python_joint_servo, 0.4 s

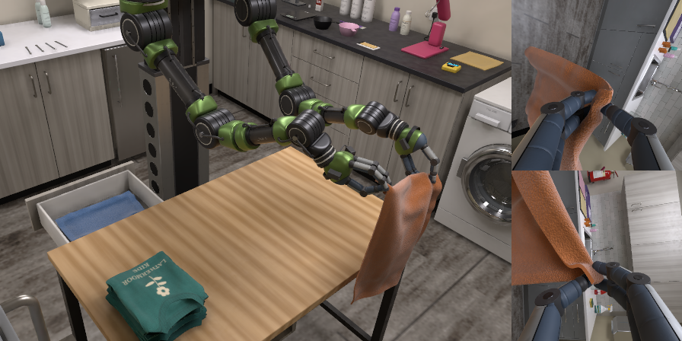R joints -7 48 71 12 -77 -13, 902 -67 1191, 92 37 -11, 12 1 99, 0, tips 0 -6 143, 12 3 146, -12 2 145. L joints -7 43 69 -30 -30 -143, 904 162 1114, 72 0 -69, 68 21 70, 0, tips 0 8 146, 12 -7 147, -12 -7 147. Torso joints 637. Base. Camera 1386 -947 1851, -61 57 -56, 66 75 5
right.servo_j([-0.114, 0.843, 1.231, 0.215, -1.335, -0.224])
right.gripper.move(0.000)
right.move_thumb(0.000, -0.006, 0.143)
right.move_index(0.012, 0.003, 0.146)
right.move_middle(-0.012, 0.002, 0.145)
left.servo_j([-0.120, 0.749, 1.203, -0.530, -0.521, -2.500])
left.gripper.move(0.000)
left.move_thumb(0.000, 0.008, 0.146)
left.move_index(0.012, -0.007, 0.147)
left.move_middle(-0.012, -0.007, 0.147)
torso.move(0.637)
base.move(0.000, 0.000, 0.000)

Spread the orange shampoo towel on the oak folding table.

right.servo_j([-0.123, 0.691, 1.371, 0.199, -1.364, -0.216])
right.move_thumb(0.000, 0.021, 0.126)
right.move_index(0.012, -0.020, 0.132)
right.move_middle(-0.012, -0.018, 0.133)
left.servo_j([-0.125, 0.653, 1.273, -0.494, -0.568, -2.537])
left.move_thumb(0.000, -0.017, 0.132)
left.move_index(0.012, 0.012, 0.138)
left.move_middle(-0.012, 0.011, 0.138)
